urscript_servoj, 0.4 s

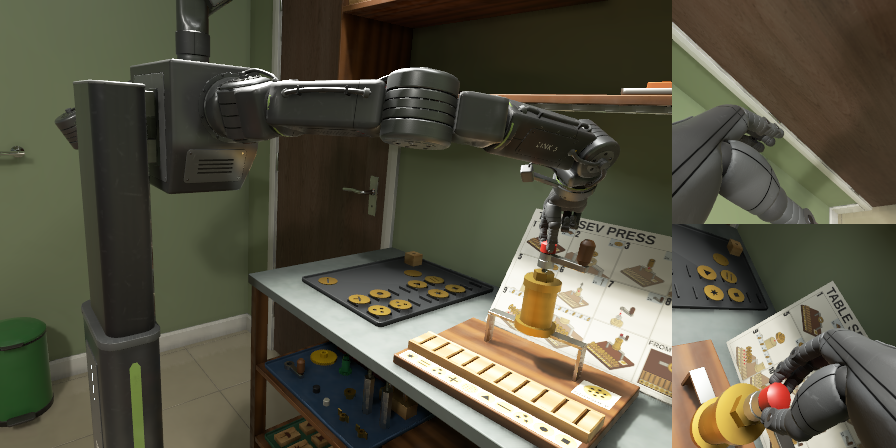R joints 105 77 -115 65 128 -60 -59, 507 -536 1095, -2 -1 -100, 82 57 -2, 19, tips 12 22 104, 20 54 106, 5 55 105, -8 33 51, -18 33 46. L joints 116 130 -84 117 77 -64 10, 294 609 1241, 31 14 -94, -85 -40 -34, 81, tips 13 10 103, 18 -89 104, 3 -90 105, -11 -90 102, -24 -88 86. Torso joints 842. Base. Camera -287 -917 1304, 60 76 -24, 79 -60 6
servoj([1.8256, 1.3513, -2.0090, 1.1345, 2.2301, -1.0433, -1.0230]) # right
rq_move(194) # right
set_thumb([0.012, 0.022, 0.104]) # right
set_index([0.020, 0.054, 0.106]) # right
set_middle([0.005, 0.055, 0.105]) # right
set_ring([-0.008, 0.033, 0.051]) # right
set_little([-0.018, 0.033, 0.046]) # right
servoj([2.0249, 2.2605, -1.4694, 2.0418, 1.3375, -1.1241, 0.1765]) # left
rq_move(0) # left
set_thumb([0.013, 0.010, 0.103]) # left
set_index([0.018, -0.089, 0.104]) # left
set_middle([0.003, -0.090, 0.105]) # left
set_ring([-0.011, -0.090, 0.102]) # left
set_little([-0.024, -0.088, 0.086]) # left
set_torso([0.842])
set_base([0.000, 0.000, 0.0000])

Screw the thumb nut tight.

servoj([1.9277, 1.4927, -2.0456, 1.5867, 1.2852, -0.8744, 0.5284]) # right
rq_move(243) # right
set_thumb([0.014, 0.034, 0.101]) # right
set_index([0.019, 0.045, 0.103]) # right
set_middle([0.005, 0.048, 0.102]) # right
set_ring([-0.008, 0.034, 0.049]) # right
set_little([-0.018, 0.034, 0.044]) # right
servoj([2.0248, 2.2596, -1.4694, 2.0419, 1.3367, -1.1241, 0.1774]) # left
set_base([0.000, 0.000, -0.0002])
